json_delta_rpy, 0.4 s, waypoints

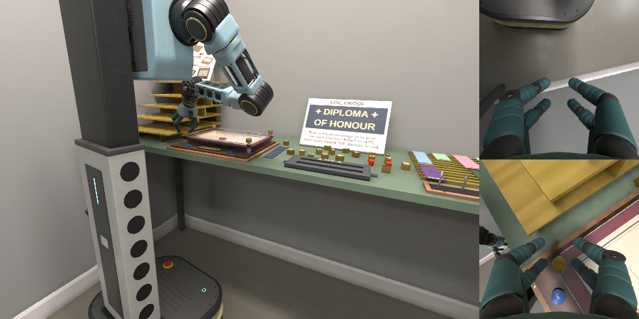R 294 146 885, 19 52 -83, 91 -40 -5, 40, tips 18 -28 131, 19 28 131, -19 27 131, -19 -27 131. L -36 361 481, -19 0 -98, -98 0 19, 26, tips 18 21 131, 19 -21 131, -19 -21 131, -19 21 131. Base. Camera -436 -742 1074, 76 59 -29, 62 -79 2

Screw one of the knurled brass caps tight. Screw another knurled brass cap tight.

{"right": {"position": {"x": 0.4, "y": 0.3, "z": 25.8}, "grip": 0.35, "index": {"index_x": 0.0, "index_y": -0.4, "index_z": 0.0}, "middle": {"middle_x": 0.0, "middle_y": 0.3, "middle_z": -0.1}, "ring": {"ring_x": 0.0, "ring_y": -0.2, "ring_z": -0.1}}, "left": {"position": {"x": 0.1, "y": 0.0, "z": 0.1}, "rotation": {"roll": 0.1, "pitch": -0.1, "yaw": 0.0}, "thumb": {"thumb_x": 0.0, "thumb_y": -0.1, "thumb_z": 0.1}, "index": {"index_x": 0.0, "index_y": -0.3, "index_z": 0.1}, "middle": {"middle_x": 0.0, "middle_y": -0.3, "middle_z": 0.1}, "ring": {"ring_x": 0.0, "ring_y": 0.0, "ring_z": 0.2}}}
